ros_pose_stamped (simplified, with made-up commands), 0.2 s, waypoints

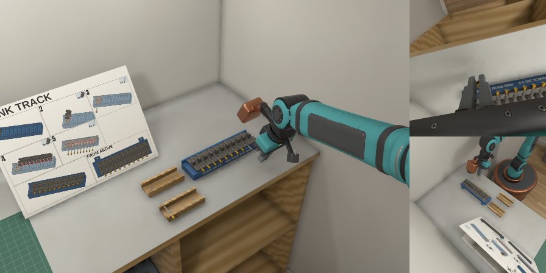R 629 66 52, 33 11 -94, -30 95 1, 6. Camera -108 496 824, 73 -24 -64, -32 -95 0
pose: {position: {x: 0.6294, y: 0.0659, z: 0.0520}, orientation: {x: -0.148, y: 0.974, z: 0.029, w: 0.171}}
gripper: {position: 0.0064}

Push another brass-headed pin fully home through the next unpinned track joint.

pose: {position: {x: 0.6409, y: 0.0592, z: 0.0358}, orientation: {x: -0.148, y: 0.974, z: 0.024, w: 0.171}}
gripper: {position: 0.0000}
